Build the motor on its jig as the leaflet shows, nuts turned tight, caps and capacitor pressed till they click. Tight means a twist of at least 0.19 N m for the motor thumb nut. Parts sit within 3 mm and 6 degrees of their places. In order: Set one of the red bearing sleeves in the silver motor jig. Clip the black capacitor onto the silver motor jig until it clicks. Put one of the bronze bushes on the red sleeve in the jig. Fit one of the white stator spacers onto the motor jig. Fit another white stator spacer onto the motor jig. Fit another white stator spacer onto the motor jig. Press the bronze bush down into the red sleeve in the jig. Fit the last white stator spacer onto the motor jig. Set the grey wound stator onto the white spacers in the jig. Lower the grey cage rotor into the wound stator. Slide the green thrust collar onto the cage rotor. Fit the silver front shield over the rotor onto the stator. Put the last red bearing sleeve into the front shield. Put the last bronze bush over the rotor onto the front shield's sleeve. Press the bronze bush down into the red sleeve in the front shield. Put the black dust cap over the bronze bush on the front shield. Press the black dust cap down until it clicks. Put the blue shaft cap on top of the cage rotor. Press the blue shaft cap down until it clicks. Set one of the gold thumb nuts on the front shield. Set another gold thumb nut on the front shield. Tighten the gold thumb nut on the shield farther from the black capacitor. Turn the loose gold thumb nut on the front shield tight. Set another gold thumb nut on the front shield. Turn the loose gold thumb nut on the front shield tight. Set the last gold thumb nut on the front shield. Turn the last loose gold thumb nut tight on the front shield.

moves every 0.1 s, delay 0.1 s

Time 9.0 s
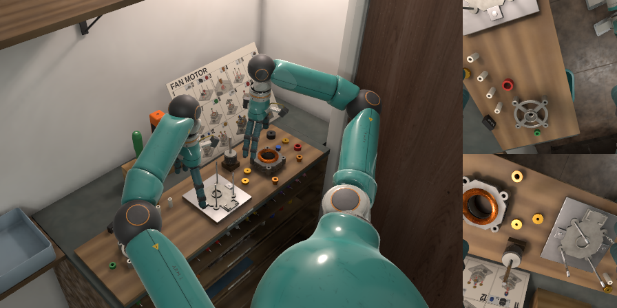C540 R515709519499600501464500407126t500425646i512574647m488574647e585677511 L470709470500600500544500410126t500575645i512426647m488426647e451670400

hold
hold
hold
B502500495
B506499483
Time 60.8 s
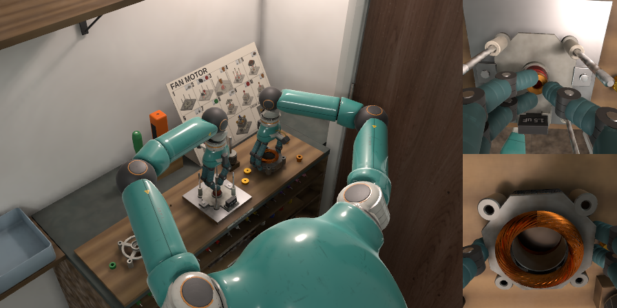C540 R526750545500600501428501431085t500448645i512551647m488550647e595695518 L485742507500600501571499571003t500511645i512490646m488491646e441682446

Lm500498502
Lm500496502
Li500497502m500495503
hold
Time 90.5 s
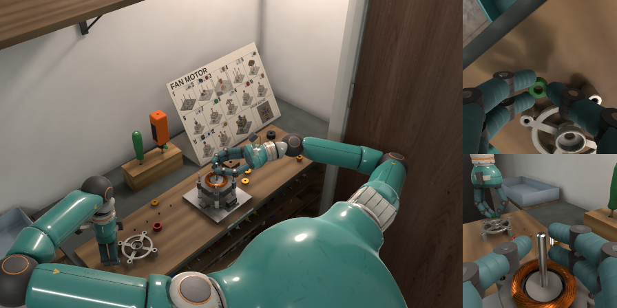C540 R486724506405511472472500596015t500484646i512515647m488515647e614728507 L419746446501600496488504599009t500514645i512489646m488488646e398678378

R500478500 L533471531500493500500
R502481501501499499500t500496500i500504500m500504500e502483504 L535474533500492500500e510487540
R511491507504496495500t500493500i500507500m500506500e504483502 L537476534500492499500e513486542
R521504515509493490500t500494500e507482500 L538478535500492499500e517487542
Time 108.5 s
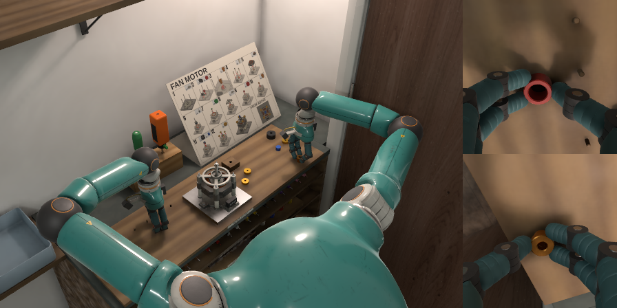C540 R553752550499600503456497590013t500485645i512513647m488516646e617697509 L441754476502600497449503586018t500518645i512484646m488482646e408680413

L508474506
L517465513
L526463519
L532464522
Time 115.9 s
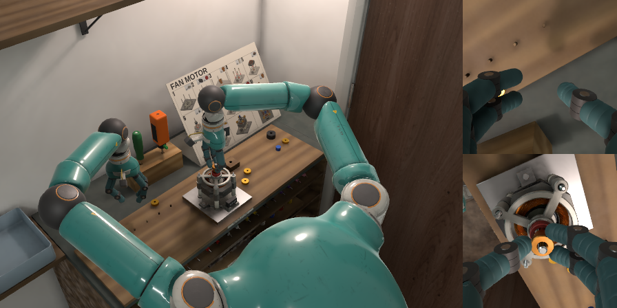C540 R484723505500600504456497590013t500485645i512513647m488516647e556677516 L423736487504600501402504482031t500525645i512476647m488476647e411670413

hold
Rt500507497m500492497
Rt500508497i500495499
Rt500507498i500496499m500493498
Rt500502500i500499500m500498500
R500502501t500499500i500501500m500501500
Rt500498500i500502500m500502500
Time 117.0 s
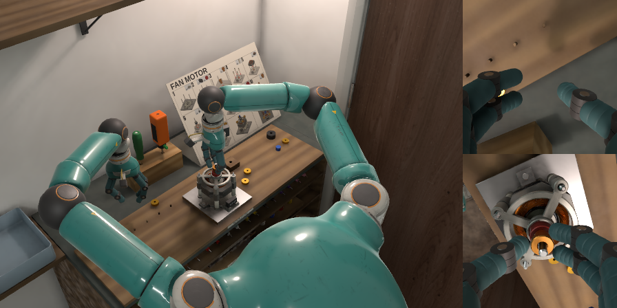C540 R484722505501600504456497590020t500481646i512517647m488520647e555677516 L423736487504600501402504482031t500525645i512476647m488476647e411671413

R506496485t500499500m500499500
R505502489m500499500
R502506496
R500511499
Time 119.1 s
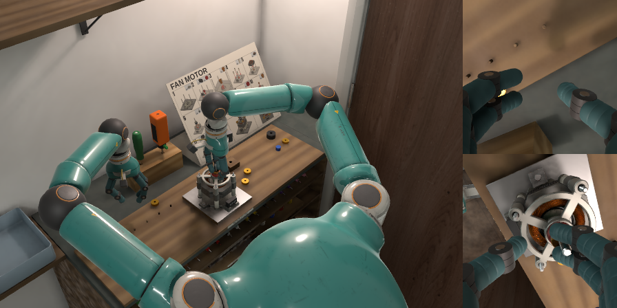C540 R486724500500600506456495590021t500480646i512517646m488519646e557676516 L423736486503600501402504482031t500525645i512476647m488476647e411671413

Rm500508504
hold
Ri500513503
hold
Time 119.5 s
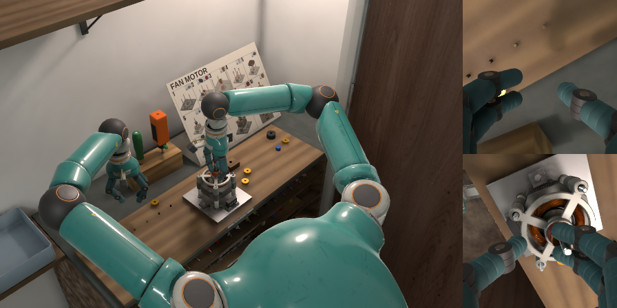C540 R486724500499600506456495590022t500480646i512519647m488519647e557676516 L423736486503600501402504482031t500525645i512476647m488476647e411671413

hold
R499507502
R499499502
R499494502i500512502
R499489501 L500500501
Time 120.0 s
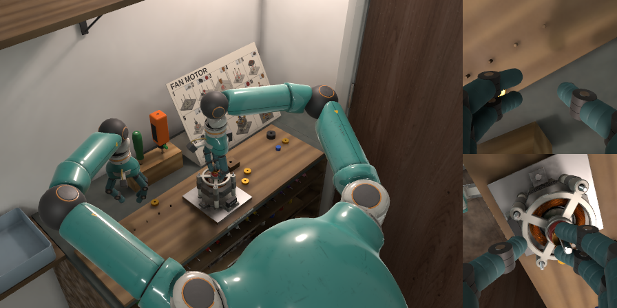C540 R486723500500600505456496590026t500480646i512525648m488522648e556676516 L423736487504600501402504482031t500525645i512476647m488476647e411671413

R499482501i500494498m500502500
R501480503t500496500i500493498m500502499
R507486512t500491500i500498498m500503497
R513495523499500500500m500502497
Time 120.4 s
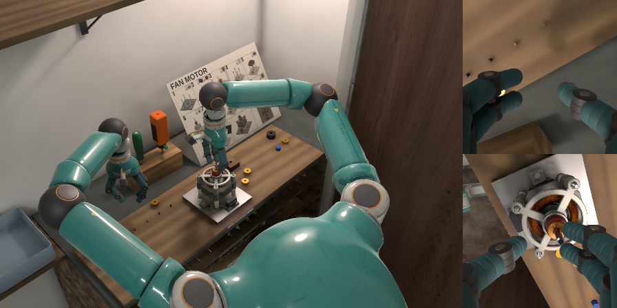C540 R486716501501600504456497590030t500479646i512526648m488526650e556673515 L423736487504600501402504482031t500525645i512476647m488476647e411671413

R519505535
R522511542499500500500e526507506
R524514544
R524515543499500500500
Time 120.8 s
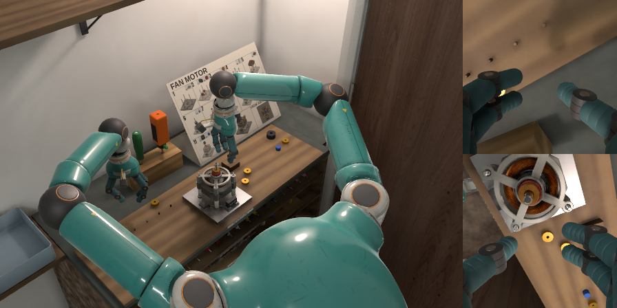C540 R493717514501600502456498590040t500471646i512528647m488528647e565675517 L423736487504600501402504482031t500525645i512476647m488476647e411671413

R524516543
R524516544
R524517544499500499500
R524518543
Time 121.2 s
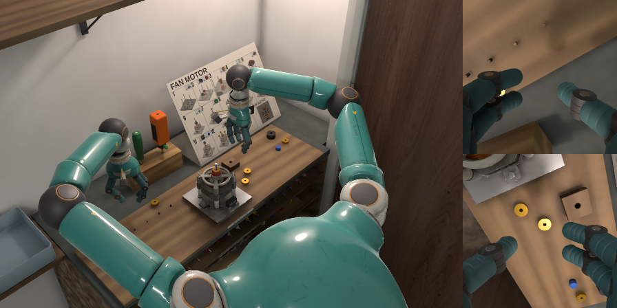C540 R503724533501600501456499590040t500471646i512528647m488528647e574680519 L423736487504600501402504482031t500525645i512476647m488476647e411670413

R524518543e511508501
R523518543500500500500e507506501
R523518544
R523518543500500500500
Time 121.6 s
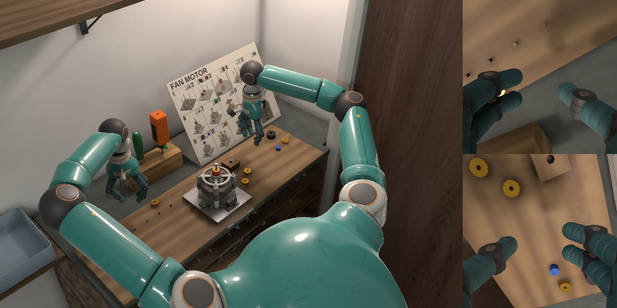C540 R514731551502600500456501590040t500471646i512528647m488528647e579684519 L423736487504600501402504482031t500525645i512476647m488476647e411671413

R524519542499500500500
R523518543
R521517541
R520517537500500500500
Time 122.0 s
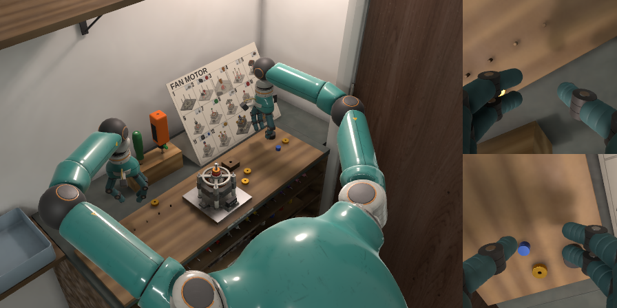C540 R524739570501600498456502590040t500471646i512528647m488528647e577688520 L423736487504600501402504482031t500525645i512476647m488476647e411671413

R516513529
R511509521
R506505512
hold
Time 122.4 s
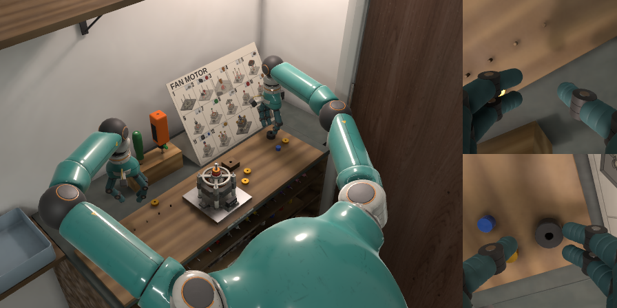C540 R531745583501600497456503590040t500471646i512528647m488528647e568693521 L423736487504600501402504482031t500525645i512476647m488476647e411671413

hold
hold
R500508500501500500500
R500516500502500501500
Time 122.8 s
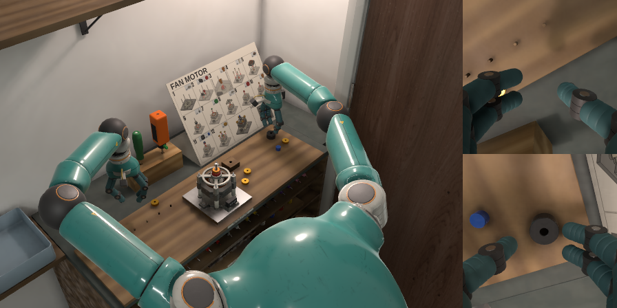C540 R531745584501600498456502590040t500471646i512528647m488528647e568693521 L423736487504600501402504482031t500525645i512476647m488476647e411671413

R500519500
R500516501501500501500t500505500i500495500m500495500
R500511500t500506500
R500506500i500495500m500495500
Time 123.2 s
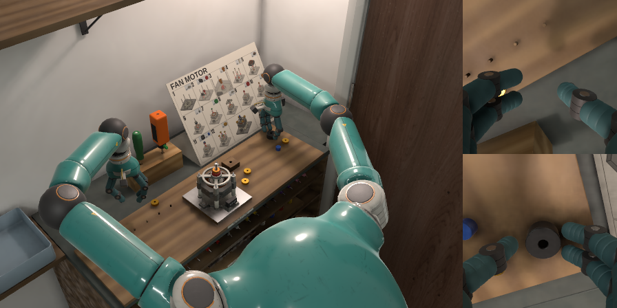C540 R531753584500600500456500590036t500473646i512526647m488526647e571696521 L423736487504600501402504482031t500525645i512476647m488476647e411671413

R500503500t500506500i500495500m500495500
R500502500t500506500i500495500m500495500
Rt500503500i500495500m500495500
Rt500503499i500498499m500498499
Rt500506497i500496498m500495498
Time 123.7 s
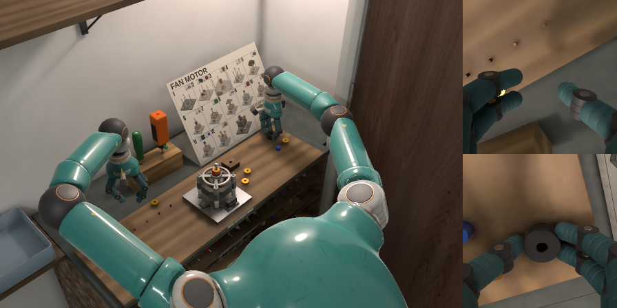C540 R531754584500600500456500590026t500479645i512521646m488522646e571697521 L423736487504600501402504482031t500525645i512476647m488476647e411671413

Rt500510496i500493497m500493497
Rt500511496m500492498
Ri500493498m500492498
R499499499e500495500
R497490495
R493480489
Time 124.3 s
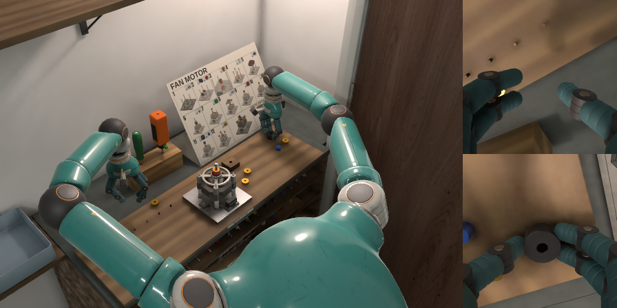C540 R531754584500600500456500590025t500479645i512521646m488522647e571696521 L423736487504600501402504482031t500525645i512476647m488476647e411671413

R486475477
R480474466
R476475459
R475477458
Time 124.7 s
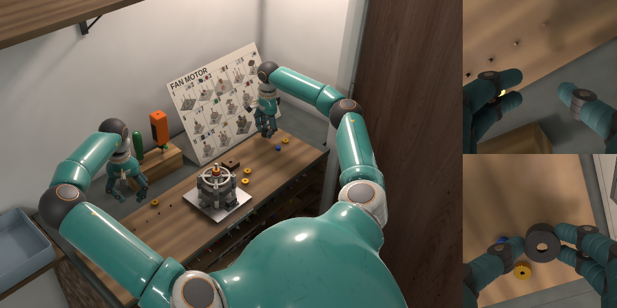C540 R524743573500600501456499590025t500479645i512521646m488522647e577691521 L423736487504600501402504482031t500525645i512476647m488476647e411671413

R475478457
R475479457e499487498 Le500500500
R475479457e495486498
R475480457
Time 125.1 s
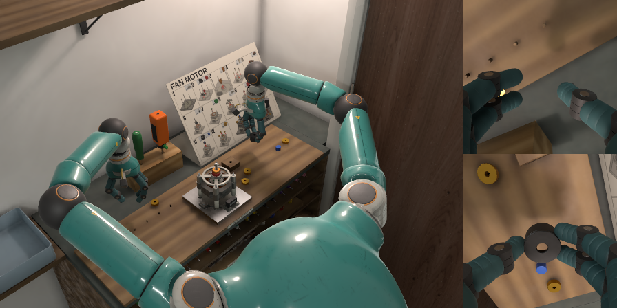C540 R512732552500600501456499590025t500479645i512521646m488522647e579684520 L423736487504600501402504482031t500525645i512476647m488476647e411671413

R474481457
R474481457
R474481457
R474482457e480488497
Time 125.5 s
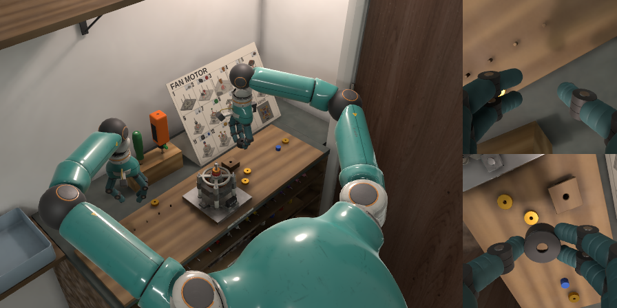C540 R503725536500600501456499590025t500479645i512521646m488522647e575681519 L423736487504600501402504482031t500525645i512476647m488476647e411671413

R474482456e477487496
R474483456e475488495
R474484457e473489494
R476486461
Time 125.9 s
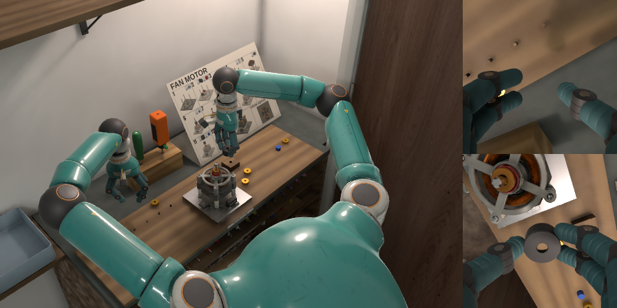C540 R491718517500600500456500590025t500479645i512521646m488522647e565676517 L423736487504600501402504482031t500525645i512476647m488476647e411671413

R482490469
R488495478
R494498489
hold
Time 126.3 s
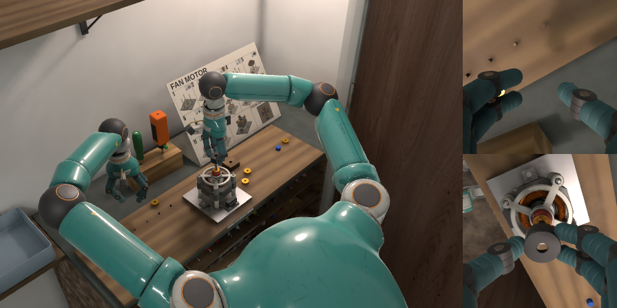C540 R484714505500600500456500590025t500479645i512521646m488522647e556673515 L423736487504600501402504482031t500525645i512476647m488476647e411670413

R499500500
hold
R500502500
R501512502501500499500
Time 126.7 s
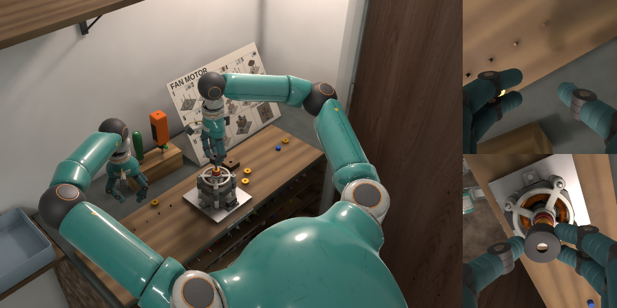C540 R484714504500600500456500590025t500479645i512521646m488522647e555673515 L423736487504600501402504482031t500525645i512476647m488476647e411670413

R501522503
R500521502
R500513501
R500505500
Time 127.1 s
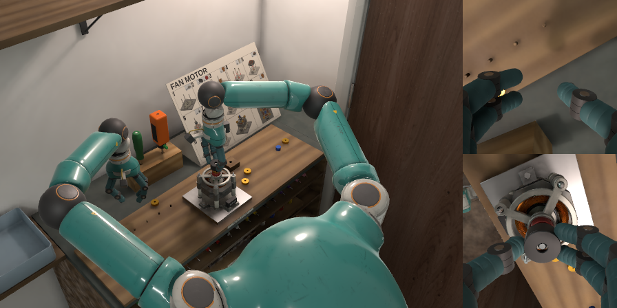C540 R484721505501600501456500590025t500479645i512521646m488522647e556676516 L423736487504600501402504482031t500525645i512476647m488476647e411670413

hold
hold
R500505500
R500510500501500501500
R500511500
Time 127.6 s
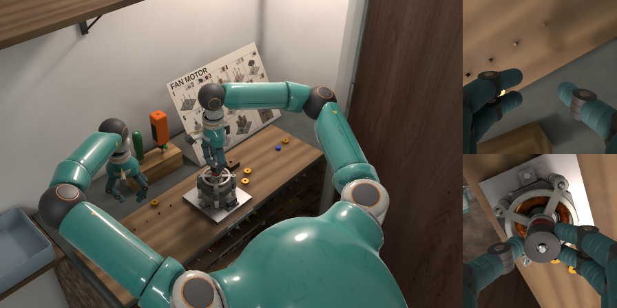C540 R484723505501600501456499590025t500479645i512521646m488522647e556678516 L423736487504600501402504482031t500525645i512476647m488476647e411670413

R500507500
hold
hold
hold
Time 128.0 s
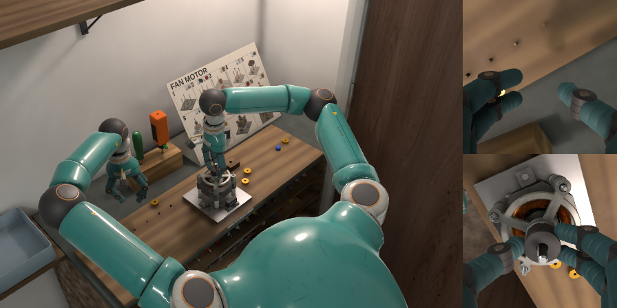C540 R484726505500600502456498590025t500479645i512521646m488522647e556679517 L423736487504600501402504482031t500525645i512476647m488476647e411670413

R500501500t500505499i500496499m500496499
Rt500500499i500499500m500499500
Rt500498500i500502500m500502500
R500498500t500497500i500503500m500503500
R500491500t500497500i500504500m500504500
R500484498499500499500
R505487489t500498500m500501500e501489497
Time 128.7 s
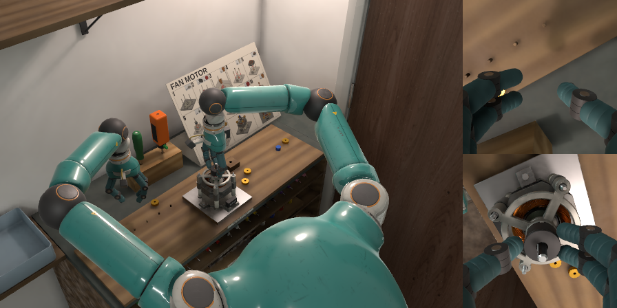C540 R484725505500600502456498590031t500476645i512524646m488525647e556679517 L423736487504600501402504482031t500525645i512476647m488476647e411670413

R508495481
R507503486t500499500
R503506495
R500509499
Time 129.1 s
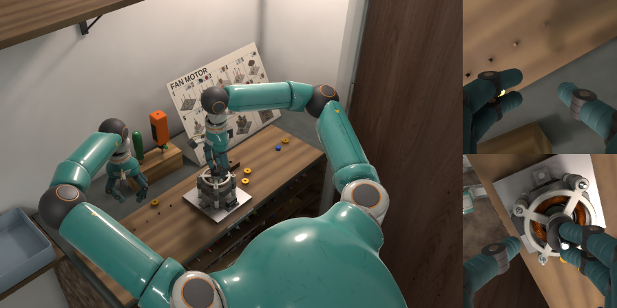C540 R486722500501600501456499590035t500474645i512525647m488526647e557676516 L423736487504600501402504482031t500525645i512476647m488476647e411671413

R500510500
R500513500
R500515500i500502501
R500515499
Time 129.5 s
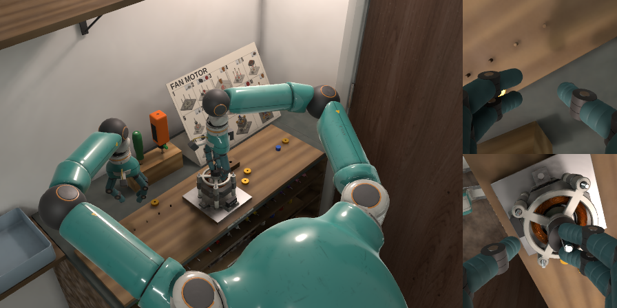C540 R486723500499600502456497590034t500474645i512524645m488524645e558676516 L423736487504600501402504482031t500525645i512476647m488476647e411671413

Ri500503502m500502502
Ri500503503
Ri500504503
R501513499m500503503
R500506500
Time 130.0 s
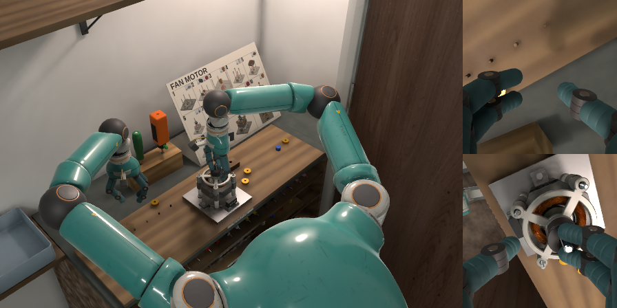C540 R486723500499600503457496590034t500474645i512524645m488524645e558676516 L423736487504600501402504482031t500525645i512476647m488476647e411671413

R500499501i500505503m500503503
R499494501i500504503
R499489501i500504502
R500483501i500499500
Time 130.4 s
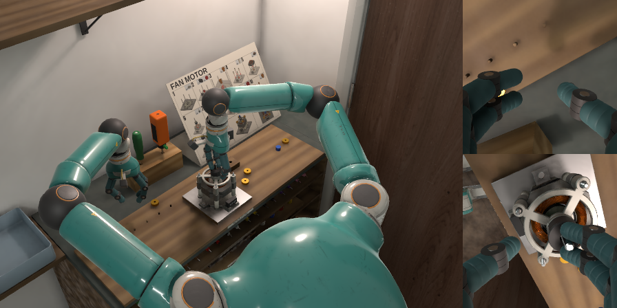C540 R486722500501600501456499590037t500474645i512528648m488527648e557676516 L423736487504600501402504482031t500525645i512476647m488476647e411671413

R503481503t500504500i500492498m500492499
R510489512500499500500i500491498
R517499523t500505500
R524508532500499500500t500503499m500495498
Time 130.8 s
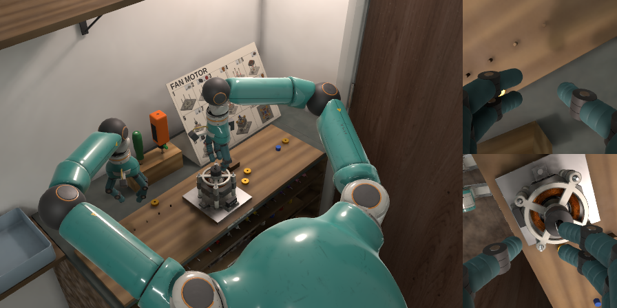C540 R488715502501600501456499590030t500476645i512523647m488523648e559674516 L423736487504600501402504482031t500525645i512476647m488476647e411671413

R528514537500499500500t500508497i500493498m500492497e533509506
R530517539500498500500t500501500i500499500m500500499e533507504
R530518539
R529519538500499500500t500497502m500504501
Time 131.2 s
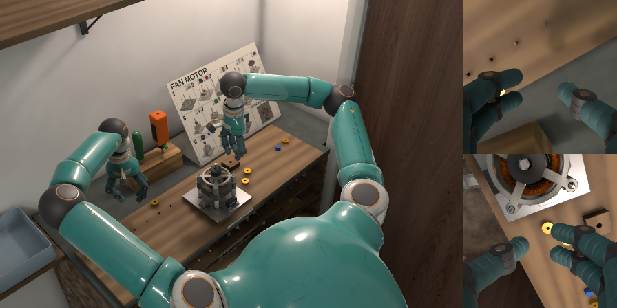C540 R501721519500600501453499589019t500481644i512518646m488517645e575678518 L423736487504600501402504482031t500525645i512476647m488476647e411670413

R529519538500499500500m500502501
R529520537500498500500
R528520537
R528520537501499500500
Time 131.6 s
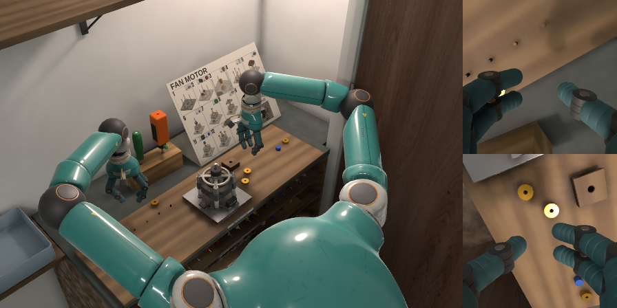C540 R512729534500600501452500588023t500479645i512519646m488520646e584682519 L423736487504600501402504482031t500525645i512476647m488476647e411670413

R528521538501498500500
R529521537
R528521537500499500500e511505498
R527520536500499500500
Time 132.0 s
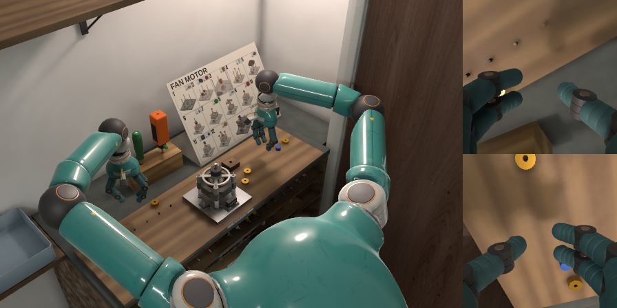C540 R526739552500600501450499587023t500479646i512519646m488520647e592687518 L423736487504600501402504482031t500525645i512476647m488476647e411671413

R525519533
R520516525501499500500
R513510517
R506505509
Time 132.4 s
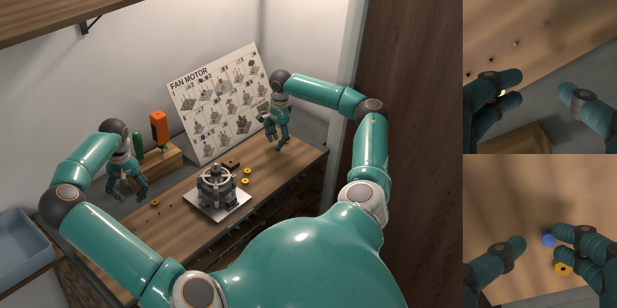C540 R536746564500600501449499586023t500479646i512519646m488520647e594690518 L423736487504600501402504482031t500525645i512476647m488476647e411671413

hold
hold
hold
R500507499501500501500
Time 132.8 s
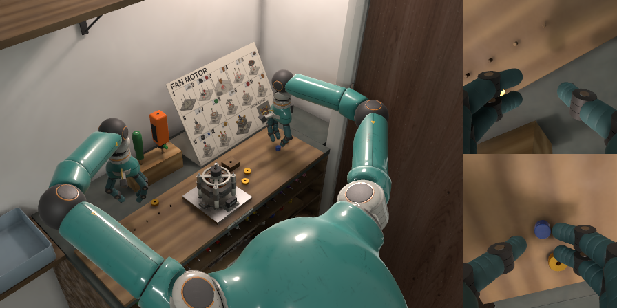C540 R537747566500600502449499586023t500479646i512519646m488520647e594690518 L423736487504600501402504482031t500525645i512476647m488476647e411671413

R500515499502500503500
R501517499
R501513500t500504500i500496500m500496500
R500510500t500505500i500495500m500495500
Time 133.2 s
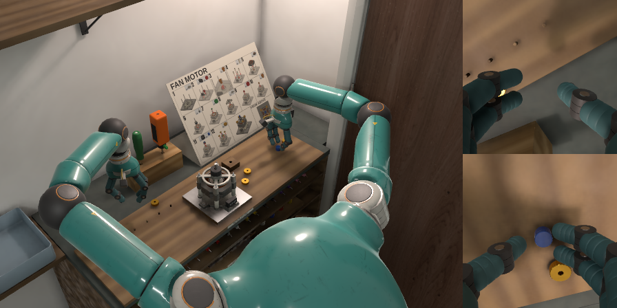C540 R537752566498600503449496586023t500479646i512519646m488520647e596692517 L423736487504600501402504482031t500525645i512476647m488476647e411671413

R499506500t500505500m500495500
R500503500t500505500i500495500m500495500
R500502500t500505500i500495500m500495500
Rt500505500i500495500m500495500
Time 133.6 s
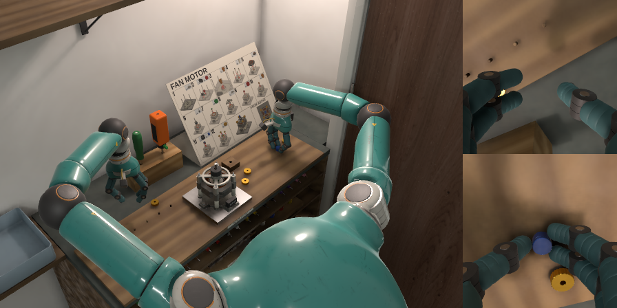C540 R537754566498600503449496586013t500484646i512514647m488515647e596693518 L423736487504600501402504482031t500525645i512476647m488476647e411671413

Rt500501500i500495500m500500499
Rt500503499i500499499m500498499
Rt500507497i500497498m500495498
Rt500511495i500494497m500492497
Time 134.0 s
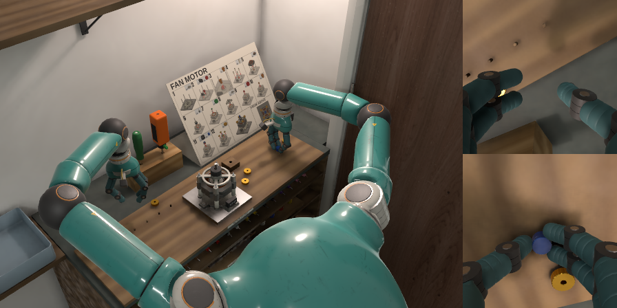C540 R537754565498600503449496586010t500485646i512511647m488514647e596693518 L423736487504600501402504482031t500525645i512476647m488476647e411671413

Rt500511495i500493497m500492497
hold
Rm500492497
R500499500
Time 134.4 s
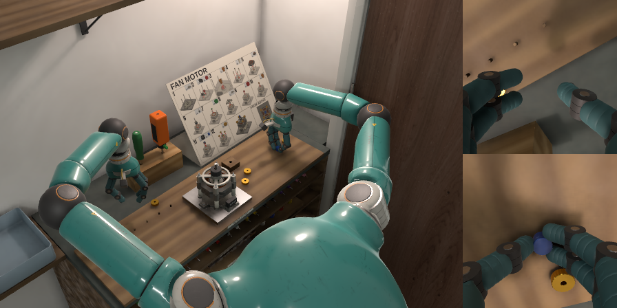C540 R537755565498600503449496586008t500487645i512511646m488513646e596693518 L423736487504600501402504482031t500525645i512476647m488476647e411671413

R496490496
R491479490
R482473479
R475471470e493486500 Le500500500
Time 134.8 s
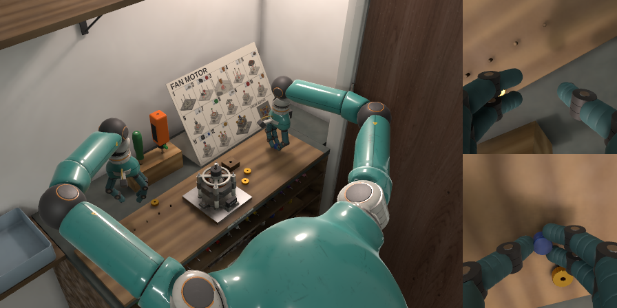C540 R533747561497600504449496586008t500487645i512511646m488513646e596690517 L423736487504600501402504482031t500525645i512476647m488476647e411671413

R470473465e488485501
R469474463
R468475463
R468476463
